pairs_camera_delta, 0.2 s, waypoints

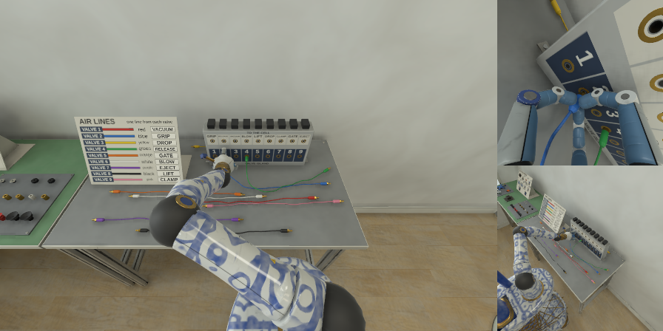R -108 -33 947, -3 -30 95, 85 -50 -13, 8, tips 0 -14 132, 7 3 127, -14 5 131. Base. Head 0 48. Camera 1596, 0 -67 -74

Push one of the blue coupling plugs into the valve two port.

position x=+2 y=-4 z=+4 rotation rx=+0.2 ry=+0.1 rz=+0.1 grip=-8 thumb thumb_x=+0 thumb_y=+10 thumb_z=-7 index index_x=-2 index_y=-1 index_z=+1 middle middle_x=+12 middle_y=-7 middle_z=-9 | base forward=+0 left=+0 turn_left=+0.0 | head pan=-0.1 tilt=+0.0
